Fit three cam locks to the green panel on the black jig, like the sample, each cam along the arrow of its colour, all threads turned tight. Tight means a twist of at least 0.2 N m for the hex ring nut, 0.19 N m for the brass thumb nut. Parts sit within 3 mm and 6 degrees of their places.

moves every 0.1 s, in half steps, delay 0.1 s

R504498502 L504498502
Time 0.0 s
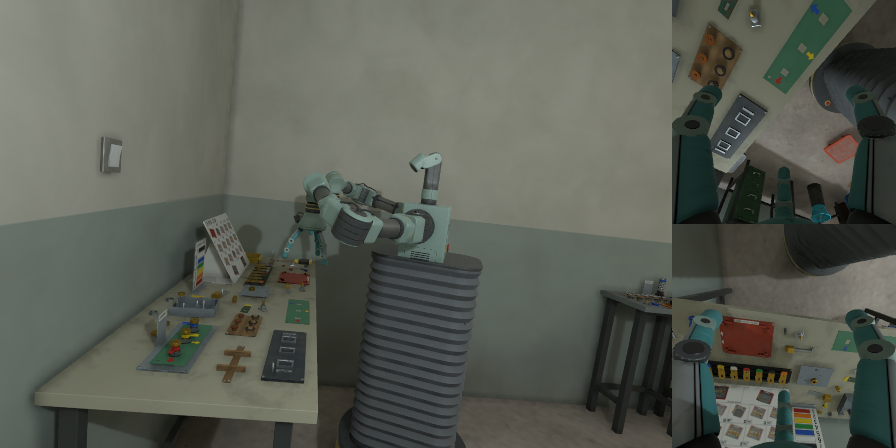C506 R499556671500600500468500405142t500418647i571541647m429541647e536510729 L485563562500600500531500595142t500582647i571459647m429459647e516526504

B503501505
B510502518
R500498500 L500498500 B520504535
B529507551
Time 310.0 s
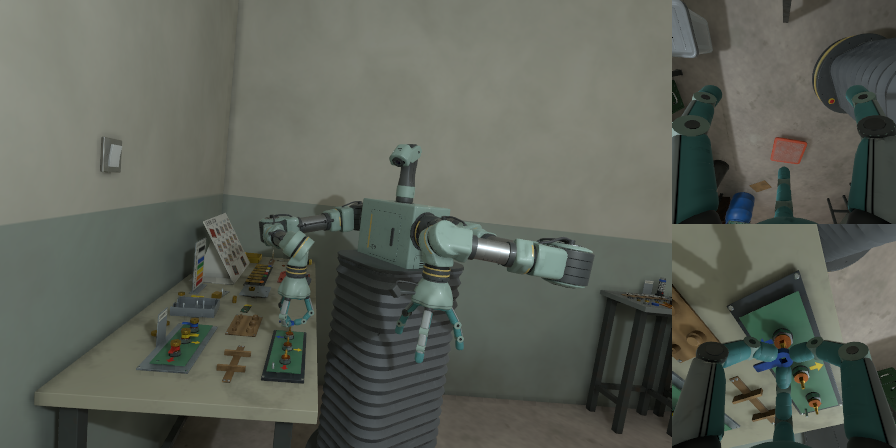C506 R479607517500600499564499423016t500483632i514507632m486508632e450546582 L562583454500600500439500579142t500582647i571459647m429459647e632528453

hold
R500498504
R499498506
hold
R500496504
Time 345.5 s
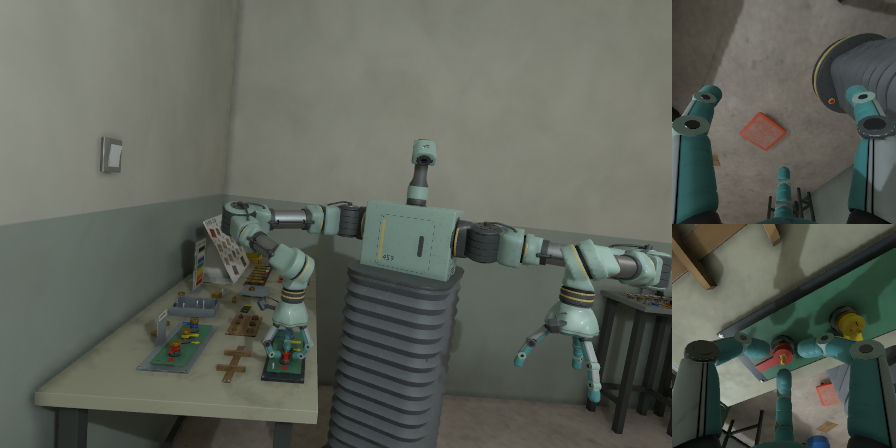C506 R482612480500600500582500558034t500475632i522512632m478513632e432533526 L630583436500600500407500537142t500582647i571459647m429459647e691528470

R477388508498512500500
R444392518498528498500
R405420526498546496500e468458595
R376456535498554496500
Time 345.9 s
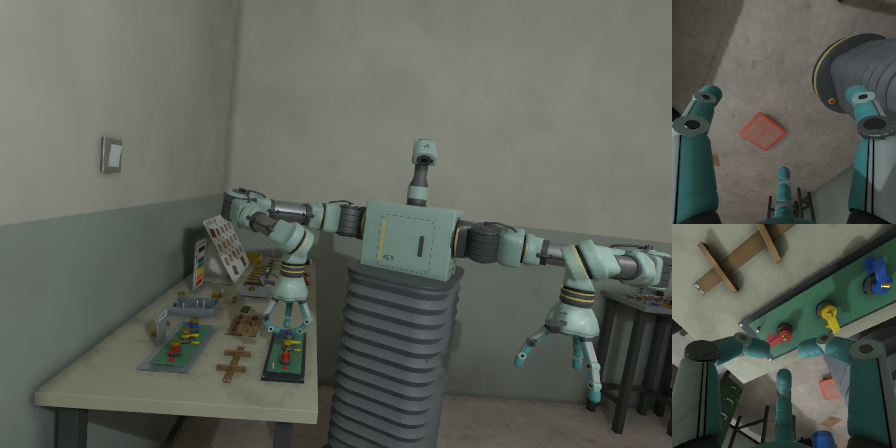C506 R478594480500600499585501552034t500475632i522512632m478513632e430523531 L630583436499600500407499537142t500582647i571459647m429459647e691528470

R361484537498560496500
R355496539500560496500
R355498539500560496500
R355498539500560496500
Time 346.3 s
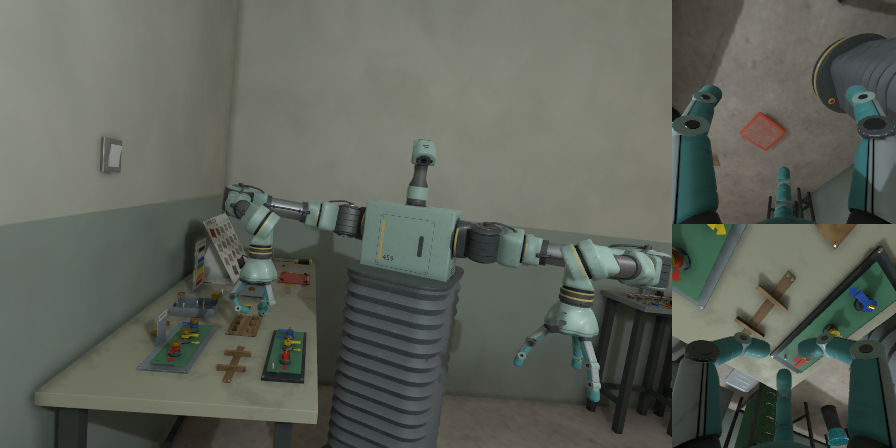C506 R455589487503600498598498520034t500475632i522512632m478513632e424521552 L630583436500600500407500537142t500582647i571459647m429459647e691528470

R357498539498560498500
R357498537500560498500
R357498537500560496500
R355498537500560496500e500502522
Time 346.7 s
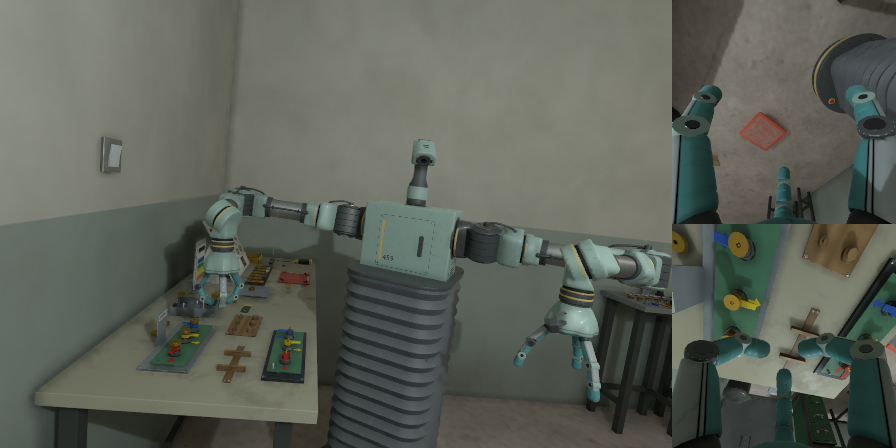C506 R426589494505600496597495478034t500475632i522512632m478513632e423524568 L630583436500600500407500537142t500582647i571459647m429459647e691528470

R357498537500560496500e501498512
R357498539500560496500
R365512536500560496500
R376536533500560496500
